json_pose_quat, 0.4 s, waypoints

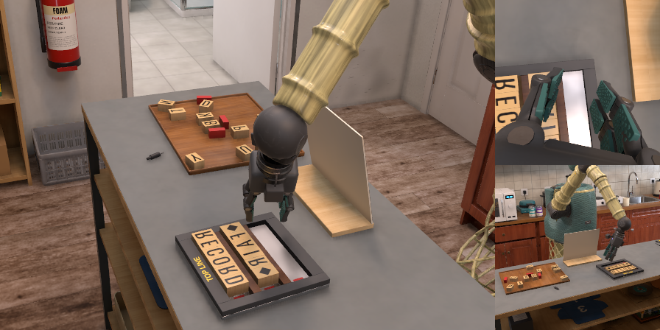R 731 -207 90, -20 -37 -91, -88 47 -1, 52. Base. Camera 1303 589 752, -47 -72 -51, -85 53 4
{"arm": {"position": [0.731, -0.207, 0.090], "rotation": [0.184, 0.500, -0.838, 0.113], "gripper": 0.052}, "base": [0.000, 0.000, 0.000]}

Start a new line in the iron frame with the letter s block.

{"arm": {"position": [0.654, -0.320, 0.090], "rotation": [0.208, 0.289, -0.932, 0.065]}}
